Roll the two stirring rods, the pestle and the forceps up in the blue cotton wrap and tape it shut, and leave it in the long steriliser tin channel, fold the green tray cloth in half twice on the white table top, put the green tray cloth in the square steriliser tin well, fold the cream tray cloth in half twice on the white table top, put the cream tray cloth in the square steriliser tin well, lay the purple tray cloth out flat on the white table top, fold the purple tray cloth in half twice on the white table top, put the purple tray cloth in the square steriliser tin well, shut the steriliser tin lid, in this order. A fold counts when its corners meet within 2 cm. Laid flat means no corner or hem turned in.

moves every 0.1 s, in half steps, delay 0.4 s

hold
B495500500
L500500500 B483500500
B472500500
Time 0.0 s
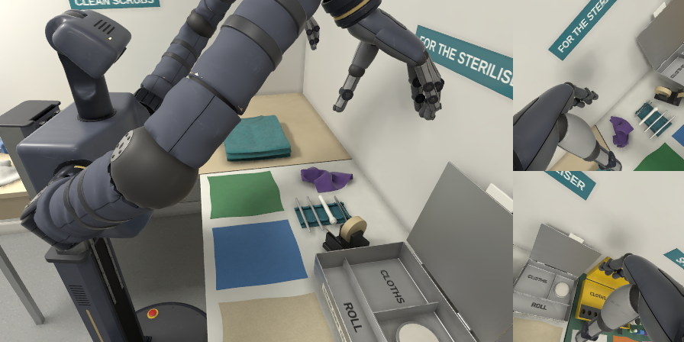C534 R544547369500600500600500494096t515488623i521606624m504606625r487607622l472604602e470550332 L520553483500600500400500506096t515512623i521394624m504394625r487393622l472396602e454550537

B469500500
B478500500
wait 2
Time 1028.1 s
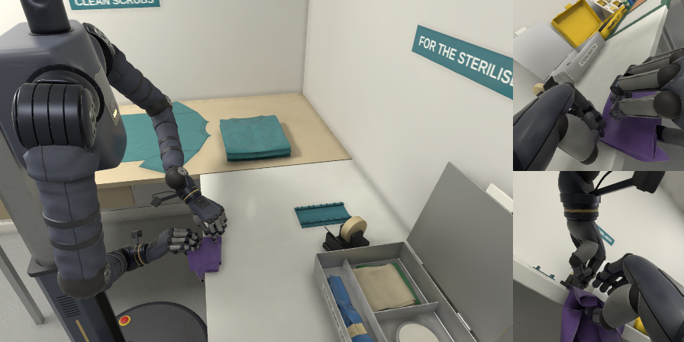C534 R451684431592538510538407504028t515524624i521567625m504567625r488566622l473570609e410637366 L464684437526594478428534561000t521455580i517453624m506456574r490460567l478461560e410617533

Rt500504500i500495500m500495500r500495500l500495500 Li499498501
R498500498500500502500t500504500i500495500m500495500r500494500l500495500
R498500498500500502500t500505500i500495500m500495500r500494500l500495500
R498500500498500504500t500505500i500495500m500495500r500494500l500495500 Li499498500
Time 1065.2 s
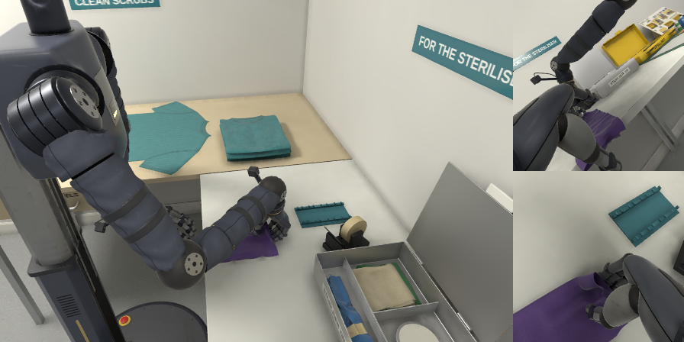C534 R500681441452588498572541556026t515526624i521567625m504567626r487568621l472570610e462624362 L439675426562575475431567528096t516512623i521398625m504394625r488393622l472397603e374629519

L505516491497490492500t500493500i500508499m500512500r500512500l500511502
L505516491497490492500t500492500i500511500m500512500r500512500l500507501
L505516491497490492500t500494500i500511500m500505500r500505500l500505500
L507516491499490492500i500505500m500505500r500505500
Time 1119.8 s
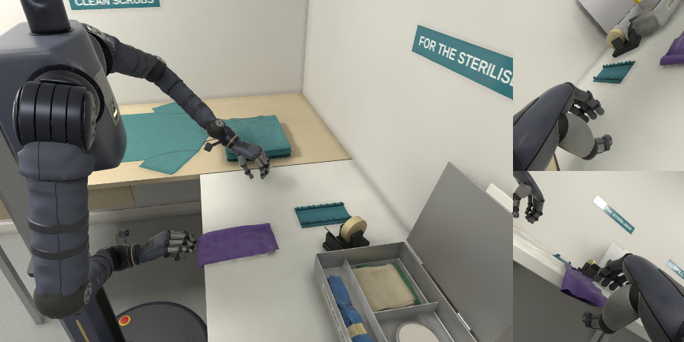C534 R446686429581555518554417512050t515514624i521580626m504579625r487580622l473582610e406634353 L496673506531594485415535540034t515478624i521429626m504428625r488428622l472426609e404591556

R510508499501498490500
R510506499503498492500
hold
hold
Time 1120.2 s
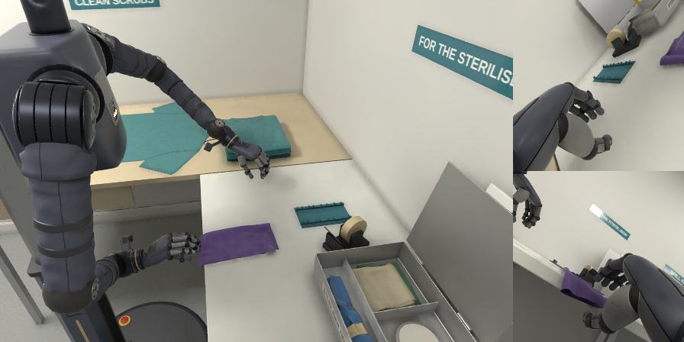C534 R448688429585548520547412511050t515514624i521580625m504579625r487580622l473582610e408635356 L496673506531594485415535540034t515478624i521429626m504428625r488428622l472426609e404591556

hold
R504500502500500498500
R507500505499500494500
R509500507501500494500
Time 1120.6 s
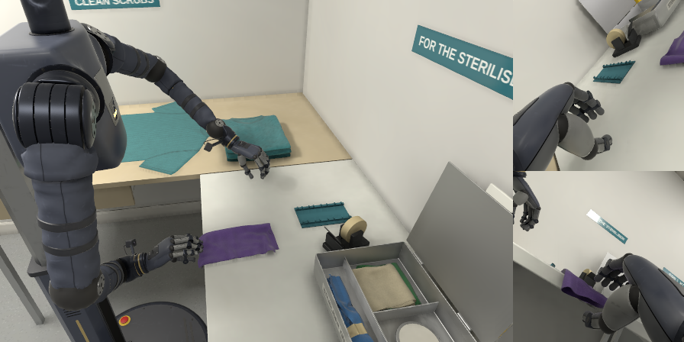C534 R450688429587544522543410510050t515514624i521580625m504579625r487580622l473582610e410636358 L496673506531594485415535540034t515478624i521429626m504428625r488428622l472426609e404591556

R511500507501500494500
R511498507501500494500
R509498507502500496500
R509500505502500496500
R511500505502500496500
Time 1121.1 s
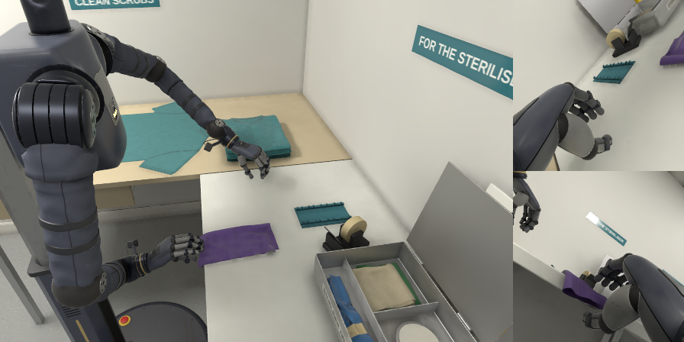C534 R451688430589541522540409510050t515514624i521580625m504579625r487580622l473582610e410636360 L496673506531594485415535540034t515478624i521429626m504428625r488428622l472426609e404591556

R513498505502500496500
R510498503502500496500
R506498501
R504494502
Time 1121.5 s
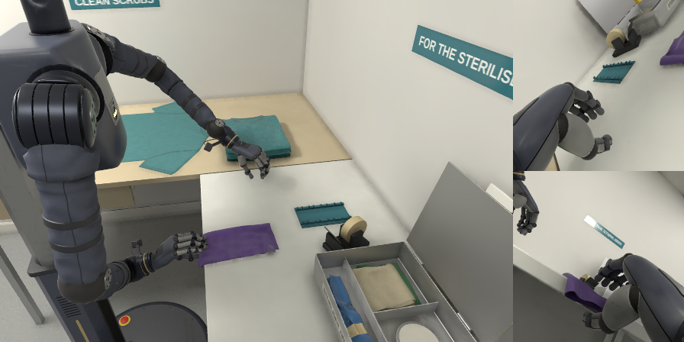C534 R454688431590537522536407509050t515514624i521580625m504579625r487580622l473582610e412637363 L496673506531594485415535540034t515478624i521429626m504428625r488428622l472426609e404591556

R502492500
R500492498
R498492500
R498490500
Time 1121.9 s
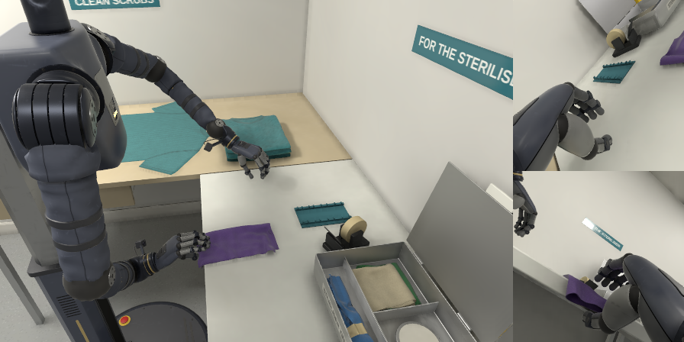C534 R456688432591534523533406508050t515514624i521580625m504579625r487580622l473582610e413637365 L496673506531594485415535540034t515478624i521429626m504428625r488428622l472426609e404591556

R498490500
R500490500498500502500
R500492498
R500492498500500502500
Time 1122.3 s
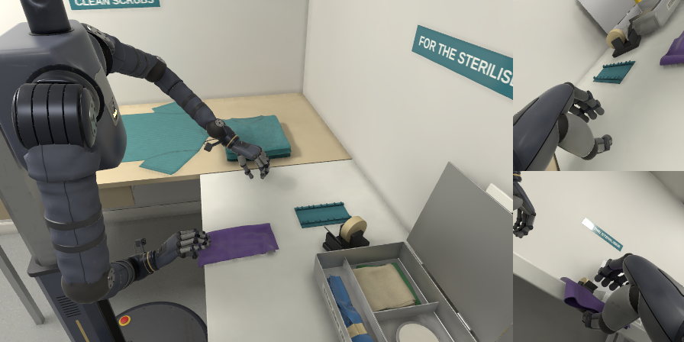C534 R456686432591535523534406508051t515514624i521580625m504579625r487580622l473582610e413637363 L496673506531594485415535540034t515478624i521429626m504428625r488428622l472426609e404591556

R498490500500500502500
R498490500500500502500
R500494500500500502500
hold
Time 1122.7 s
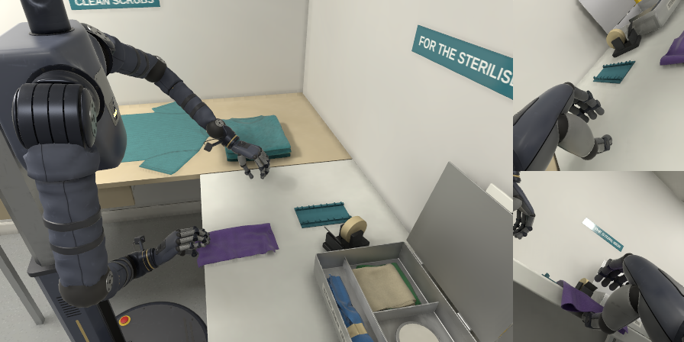C534 R456684432591536522535407509051t515514624i521580625m504579625r487580622l473582610e413636360 L496673506531594485415535540034t515478624i521429626m504428625r488428622l472426609e404591556

hold
Rt500504500i500496500m500496500r500496500l500497500
Rt500505500r500495500
Ri500495500m500495500r500495500l500497500
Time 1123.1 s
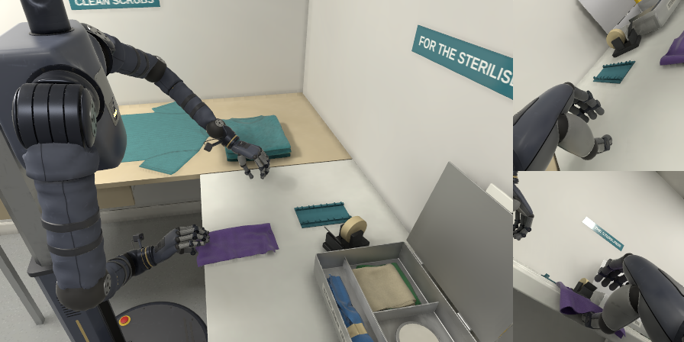C534 R455682432590537522536407509051t515514624i521580625m504579625r487580622l473582610e413636358 L496673506531594485415535540034t515478624i521429626m504428625r488428622l472426609e404591556

Rt500504500i500496500m500496500r500494500l500497500
Rt500504500i500496500m500496500r500494500l500497500
Ri500496500m500496500r500494500l500496500
Rt500504500i500496500m500496500r500494500l500497500
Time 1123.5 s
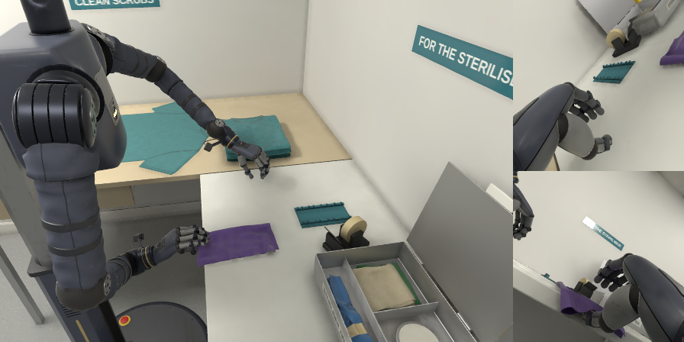C534 R456682432590537522536407509044t515517624i521576625m504576625r487576622l473580610e413636358 L496673506531594485415535540034t515478624i521429626m504428625r488428622l472426609e404591556

Rt500504500i500496500m500496500r500494500l500496500
Rt500505500i500496500m500496500r500494500l500496500
Rt500505499i500496500m500496500r500494500l500496500
Rt500506499i500496500m500496500r500494500l500496500
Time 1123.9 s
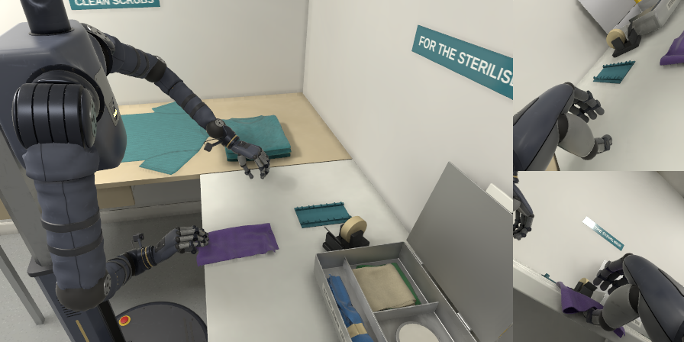C534 R456682432590537522536407509036t515520624i521571625m504571625r487569622l473576610e413636358 L496673506531594485415535540034t515478624i521429626m504428625r488428622l472426609e404591556

Ri500496500m500496500r500494500l500495500
Rt500505500i500496500m500496500r500494500l500495500
Ri500496500m500496500r500494500l500494500
Rt500506500i500496500m500496500r500494499l500494500
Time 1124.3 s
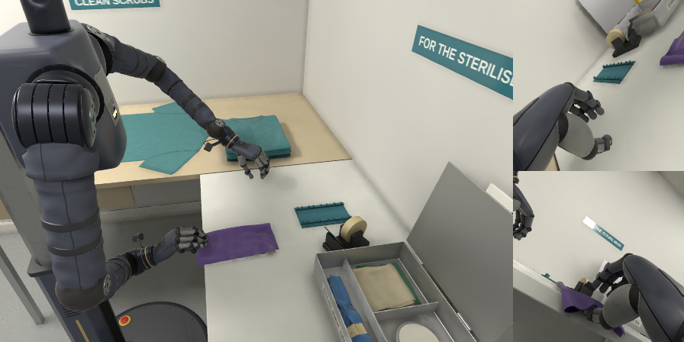C534 R455682432590538522537407509028t515523624i521566625m504566625r487561622l473571610e413636358 L496673506531594485415535540034t515478624i521429626m504428625r488428622l472426609e404591556

Rt500507499i500496500m500496500r500494499l500494500
Rt500508499i500496500m500495500r500494500l500494500
Rt500509499i500496500m500495500l500494500
Ri500496500m500495500l500494500
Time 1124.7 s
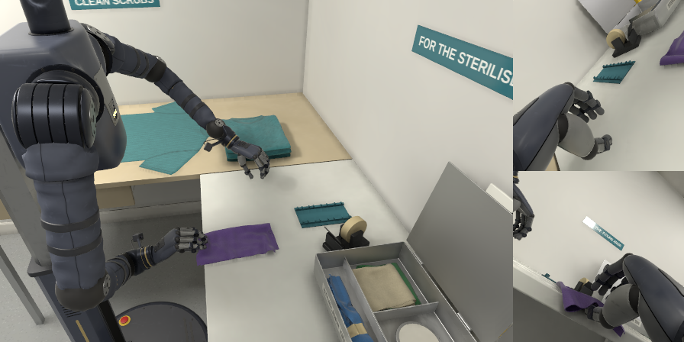C534 R455682432590538522537407509022t515524625i521561625m504561625r487554622l472565610e413636358 L496673506531594485415535540034t515478624i521429626m504428625r488428622l472426609e404591556

Rt500508499i500496500m500495500l500494500
Rt500509499i500496500m500495500l500494500
Rt500510499i500495500m500495500l501495499
Rt500510499i500495500m500495500
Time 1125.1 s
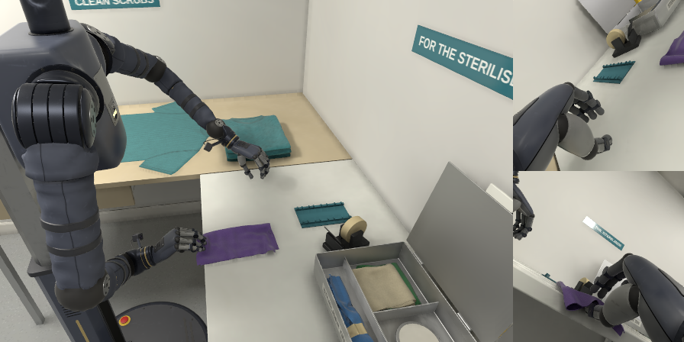C534 R455682432590538522537407509014t515527625i521557625m504555625r487548622l472557610e413636358 L496673506531594485415535540034t515478624i521429626m504428625r488428622l472426609e404591556

Rt500511499i500495499
Rt500512499i500495499l500499500
Rt500513498
Rt500514498
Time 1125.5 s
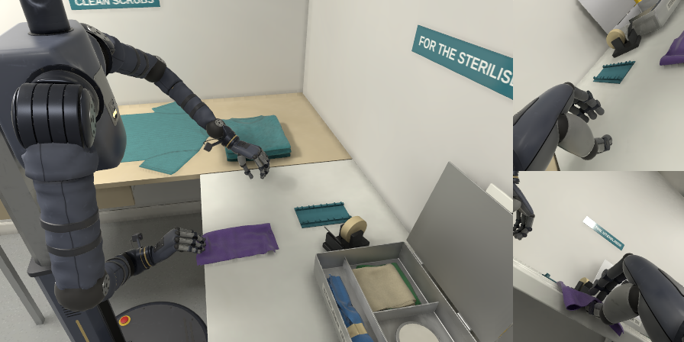C534 R455682432590538522537408509006t515529626i521552626m504549625r487547622l472550609e413636358 L496672506531594485415535540034t515478624i521429626m504428625r488428622l472426609e404591556

Rt500516498
hold
Rt501514496i500499499m500498499
Rt501520495i500496499
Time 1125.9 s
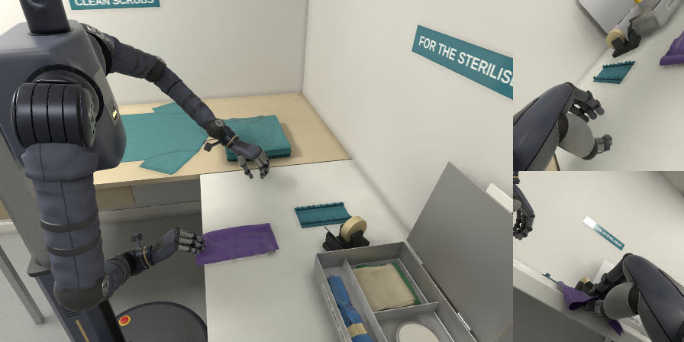C534 R454682432590538522537408509001t515531627i521547624m504547626r487547622l473549609e413636358 L496672506531594485415535540034t515478624i521429626m504428625r488428622l472426609e404591556

Rt501522494i500495498m500496498
Rt501523494
hold
hold
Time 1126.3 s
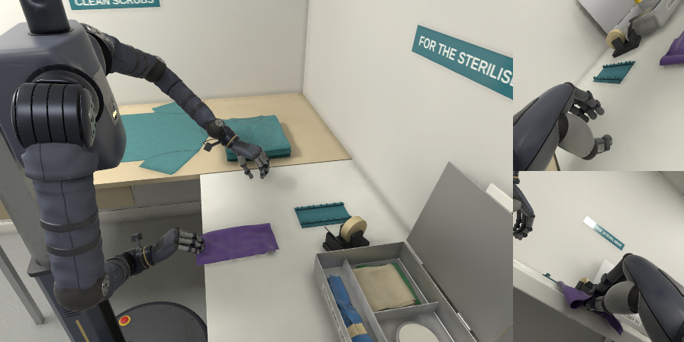C534 R454682432590538522537408509000t515532627i521546624m504548626r487547622l473549609e412636358 L496672506531594485415535540034t515478624i521429626m504428625r488428622l472426609e404591556

R502502500498500502500
R498500500498500504500
R498500500499500506500
R498500500499500506500
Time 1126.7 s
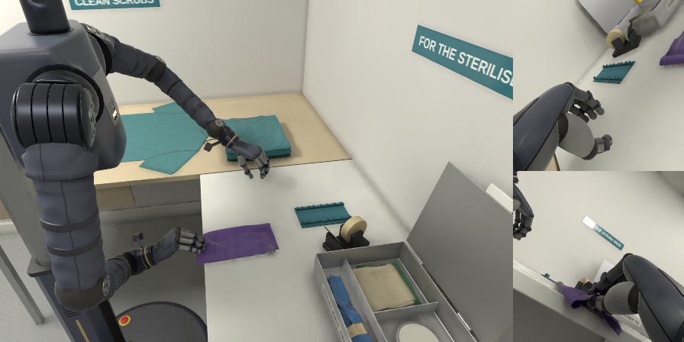C534 R455682432590538522537407509000t515536627i522549625m503548626r487547622l473549609e413636358 L496673506531594485415535540034t515478624i521429626m504428625r488428622l472426609e404591556

R500502498499500506500
R500502498499500506500
R500500500499500506500
R500500500499500506500
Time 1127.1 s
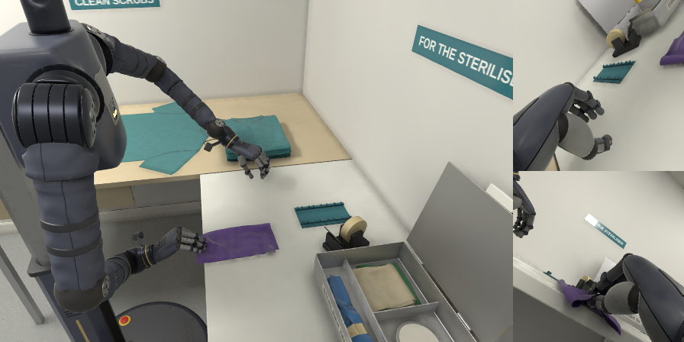C534 R455682432589541522540409510000t515537627i522549625m503548626r487547622l473549609e413636357 L496673506531594485415535540034t515478624i521429626m504428625r488428622l472426609e404591556

R500500500499500506500
R500500500499500506500
R500502500497500506500
R500502500497500506500
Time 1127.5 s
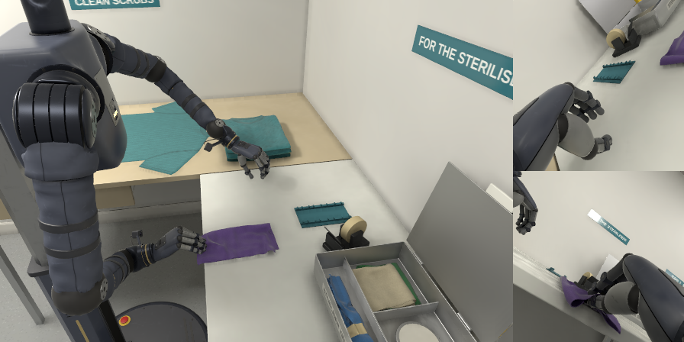C534 R455683432586546521544411511000t515537627i522549625m503548626r487547622l473549609e412635356 L496673506531594485415535540034t515478624i521429626m504428625r488428622l472426609e404591556

R500502498499500506500
R498502498499500506500
R498502498499500508500i498492497
R500502498499500508500
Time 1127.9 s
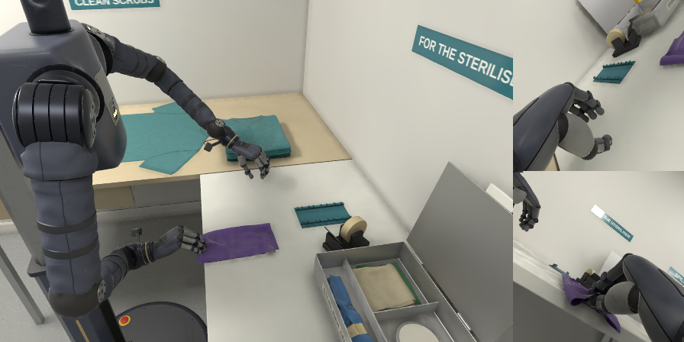C534 R455683432584550521549413512000t515538626i522550625m503548626r487547622l473549609e412635354 L496673506531594485415535540034t515478624i521429626m504428625r488428622l472426609e404591556

R500502500499500506500
R500504500497500506500
R500504498497500506500
R498504498499500508500
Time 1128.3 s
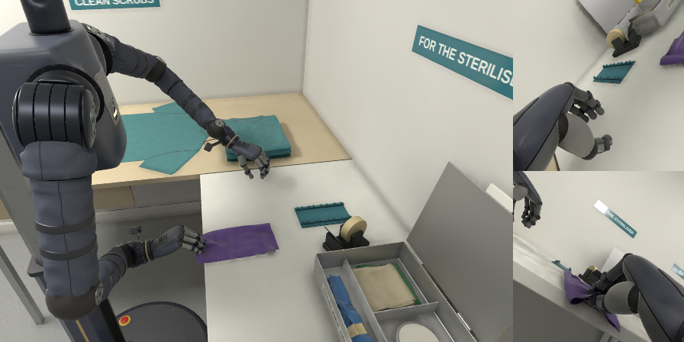C534 R455683432581554520553416513000t515539626i522550626m503549626r487547622l473549609e412634352 L496673506531594485415535540034t515478624i521429626m504428625r488428622l472426609e404591556

R498506498499500508500
R498506498497498506500
R498506498497500506500
R498506498497500508500
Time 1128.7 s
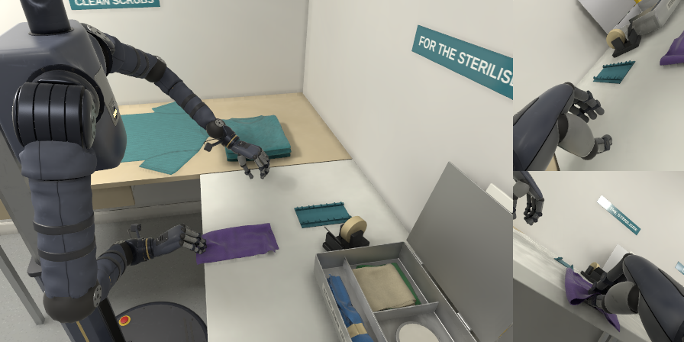C534 R455683432579558519557419514000t515539626i522550626m503549626r487547622l473549609e412634351 L496673506531594485415535540034t515478624i521429626m504428625r488428622l472426609e404591556

R498504500499500508500
R500502500499500506500
hold
hold
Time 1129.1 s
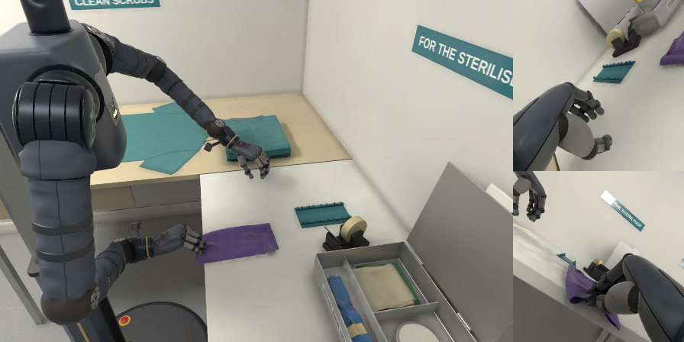C534 R455684432576563519561422515000t514539626i522550626m503549626r487547622l473549609e411633350 L496673506531594485415535540034t515478624i521429626m504428625r488428622l472426609e404591556

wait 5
R498498498500500502500
R494496499498500504500
R490496497499500506500
R490496497499500506500
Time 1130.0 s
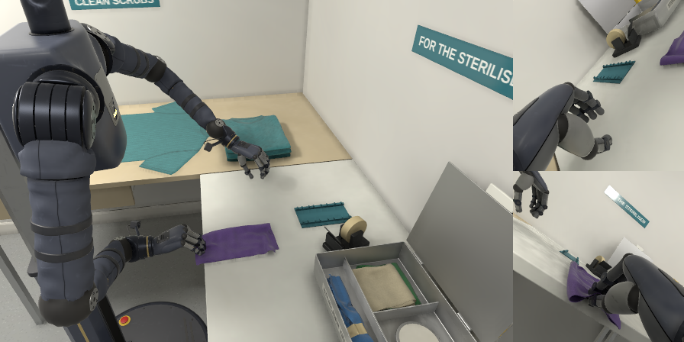C534 R455684432573565518563424516000t514539626i522550626m503549626r487547622l473549609e411633349 L496673506531594485415535540034t515478624i521429626m504428625r488428622l472426609e404591556

R490498497498500504500
R490496499498500504500
R490496499499500506500
R488496497499500506500
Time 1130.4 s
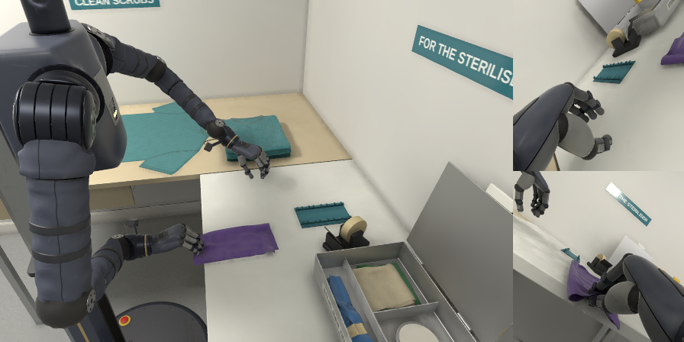C534 R453684431571568518566427516000t514539626i522550626m503549626r487547622l473549609e410632348 L496673506531594485415535540034t515478624i521429626m504428625r488428622l472426609e404591556

R488494497499500506500
R488494497499500506500
R488494497499500506500
R487496495499500508500
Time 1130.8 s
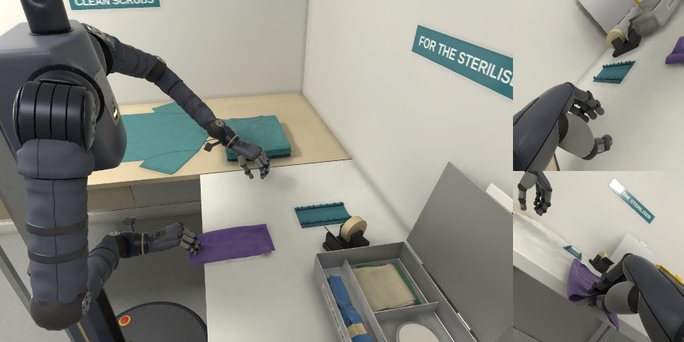C534 R451683431568571517569430517000t514539626i522551626m503549626r487547622l473549609e409632346 L496673506531594485415535540034t515478624i521429626m504428625r488428622l472426609e404591556

R488494497497500508500
R488494497497500508500
R488494497499500506500
R488496497499500506500
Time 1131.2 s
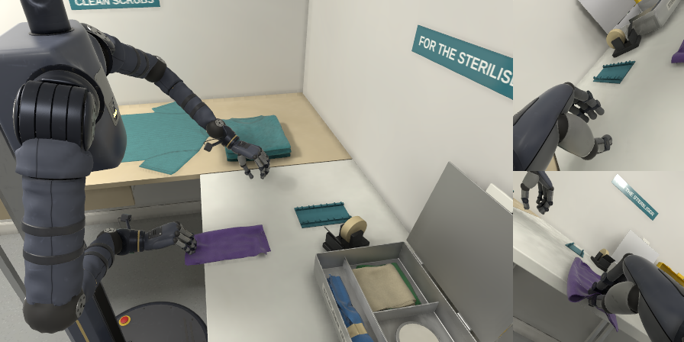C534 R448682430565575516572433518000t514539626i522551626m503549626r487547622l473549609e407631344 L496673506531594485415535540034t515478624i521429626m504428625r488428622l472426609e404591556

R488494497499500508500
R489494495499500508500
R490494497499500508500
R490494497497500506500
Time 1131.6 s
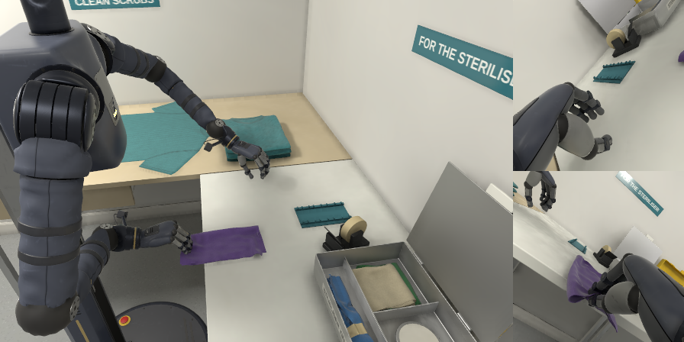C534 R445681430560579515576438519000t514539626i522551626m503549626r487547622l473549609e406630343 L496673506531594485415535540034t515478624i521429626m504428625r488428622l472426609e404591556

R490492497497500506500
R490494497499500508500
R490494499499498508500
R492492499497498506500
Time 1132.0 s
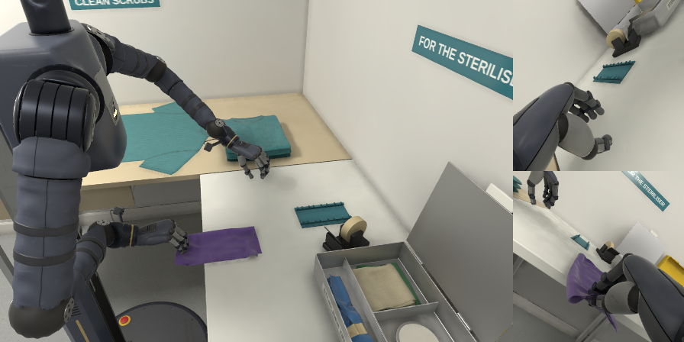C534 R442680429555582514580443520000t514539626i522551626m503549626r487547622l473549609e404629341 L496673506531594485415535540034t515478624i521429626m504428625r488428622l472426609e404591556

R492492499499500508500
R492492497499500508500
R490492497497500506500e504498496
R490494497497500506500e502498496
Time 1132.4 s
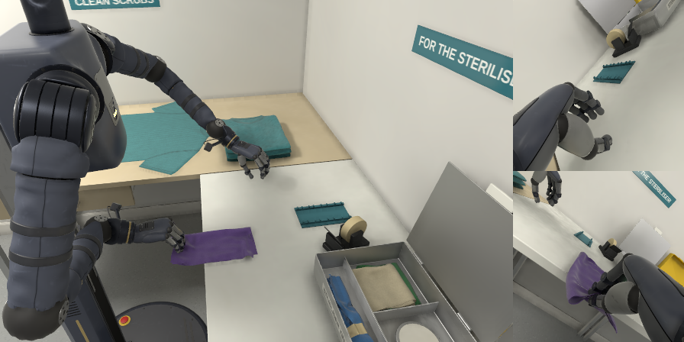C534 R440679429550586513583448521000t514539626i522551626m503549626r487547622l473549609e403628339 L496673506531594485415535540034t515478624i521429626m504428625r488428622l472426609e404591556

R492494499499500508500
R492492499499498508500
R492492497499498508500
R492494497497500506500
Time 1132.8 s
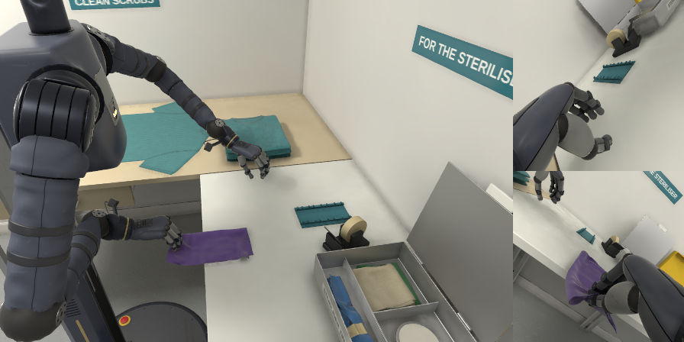C534 R437677428545588511586453522000t514539626i522551626m503549626r487547622l473549609e403627338 L496673506531594485415535540034t515478624i521429626m504428625r488428622l472426609e404591556

R492494499499500506500
R492494499499500506500
R496496498
hold
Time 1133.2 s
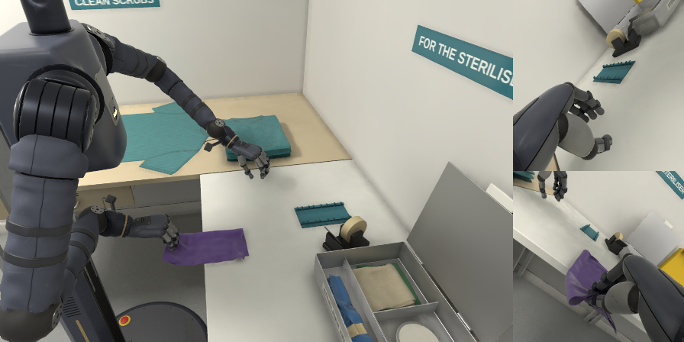C534 R435675427540591511588459523000t514539626i522551626m503549626r487547622l473549609e402626337 L496673506531594485415535540034t515478624i521429626m504428625r488428622l472426609e404591556

hold
hold
hold
R498492500500500502500
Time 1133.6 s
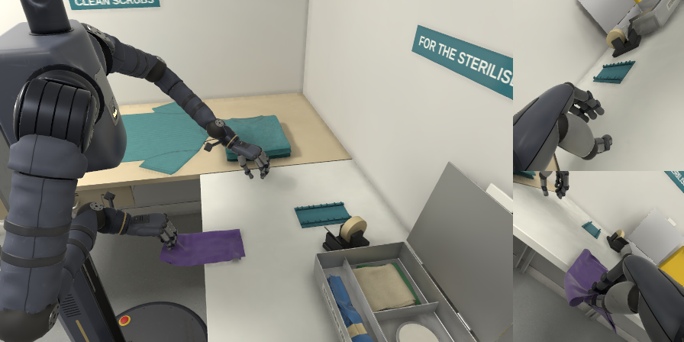C534 R434675427537593510589462524000t514539626i522551626m503549626r487547622l473549609e401626337 L496673506531594485415535540034t515478624i521429626m504428625r488428622l472426609e404591556

R498486500498500504500
R498484500498500504500
R498484502498500504500
R500484502
R502482500500500504500
R504482500500500504500
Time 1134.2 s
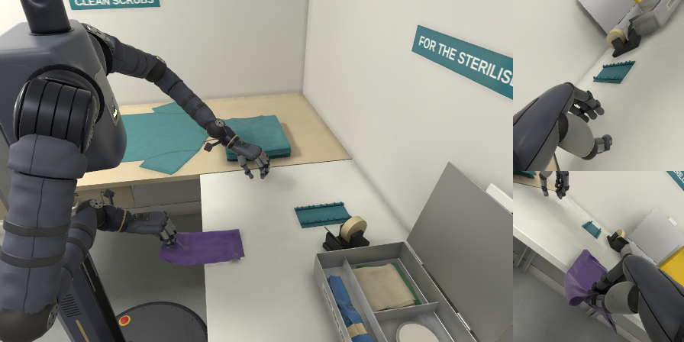C534 R434673427535593509590464524000t514539626i522551626m503549626r487547622l473549609e401626336 L496673506531594485415535540034t515478624i521429626m504428625r488428622l472426609e404591556

R504484502498500502500
R504486504498500502500
R504486502
R504490502500500502500
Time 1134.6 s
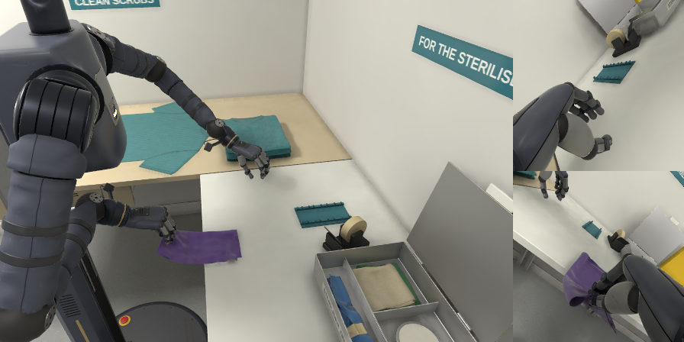C534 R434669427532594509591467524000t514539626i522551626m503549626r487547622l473549609e400625336 L496673506531594485415535540034t515478624i521429626m504428625r488428622l472426609e404591556

R502498500
hold
hold
R496494500
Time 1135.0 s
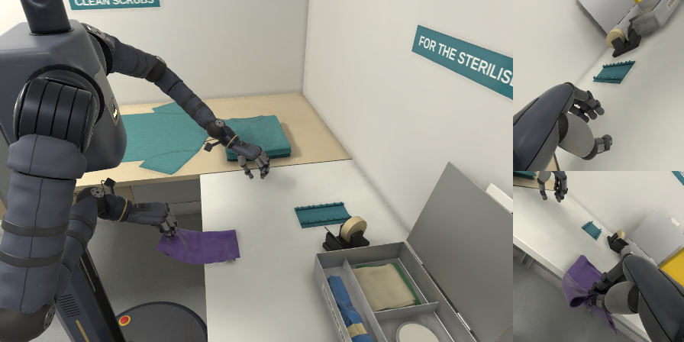C534 R434666428531595508592468524000t514539626i522551626m503549626r487547622l473549609e400625336 L496673506531594485415535540034t515478624i521429626m504428625r488428622l472426609e404591556

R494488499500500502500
R498486500498500504500
R506486501498500504500
R519486504498498504500
R527486505498498504500
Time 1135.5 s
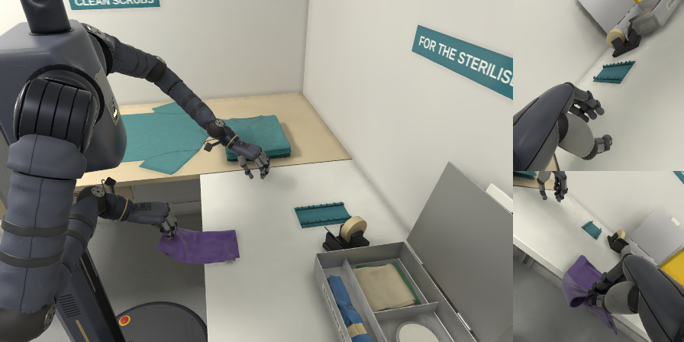C534 R434665428530595508592469524000t514539626i522551626m503549626r487547622l473549609e399625336 L496673506531594485415535540034t515478624i521429626m504428625r488428622l472426609e404591556

R529488507498498504500e519510508
R527488507498498504500e521510508
R529490507498498504500e519510510
R531492507499498506500e519510510
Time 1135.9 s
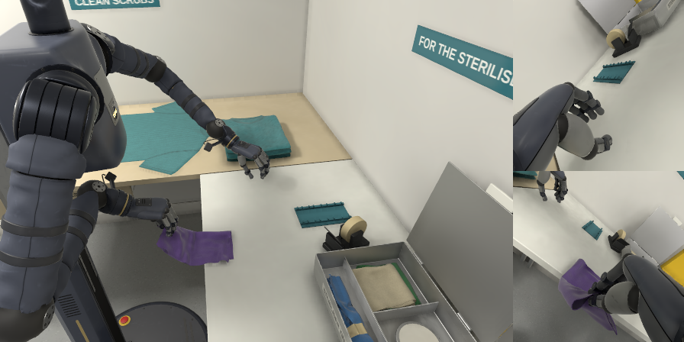C534 R436662428527596507593472525000t514539626i522551626m503549626r487547622l473549609e399625337 L496673506531594485415535540034t515478624i521429626m504428625r488428622l472426609e404591556

R533494509499498506500e521510512
R533494509499496506500
R535496508499496506500
R535498508497496508500
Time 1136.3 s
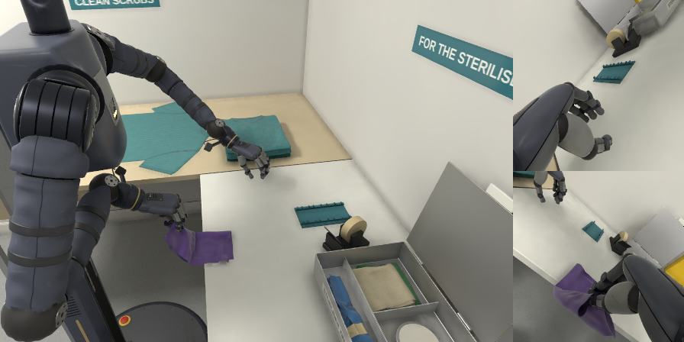C534 R442660430524597507593475527000t514539626i522551626m503549626r487547622l473549609e404628339 L496673506531594485415535540034t515478624i521429626m504428625r488428622l472426609e404591556

R535498508497496508500
R533500509497496508500
R529506507497496508500
R527508507497496508500
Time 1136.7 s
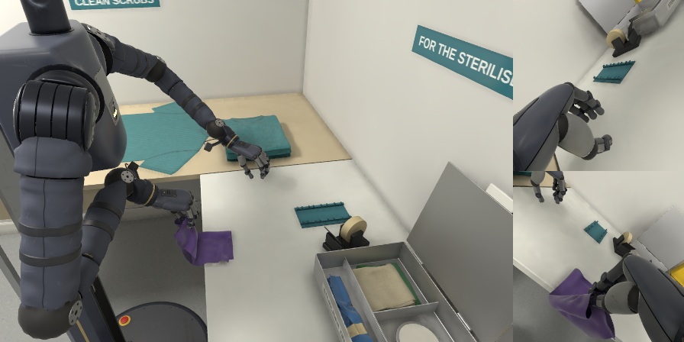C534 R449659432518598506594481530000t514539626i522551626m503549626r487547622l473549609e409630341 L496673506531594485415535540034t515478624i521429626m504428625r488428622l472426609e404591556

R525510505497498508500
R521512506497498508500
R521512506497496508500
R521512506497496508500e529502507
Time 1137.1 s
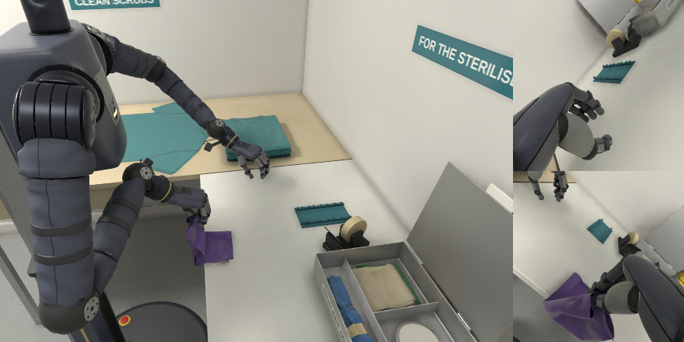C534 R456659433512599504594488533000t514539626i522551626m503549626r487547622l473549609e414632345 L496673506531594485415535540034t515478624i521429626m504428625r488428622l472426609e404591556

R519510504497496508500
R517508504499498506500
R510504503
R502502500500500502500
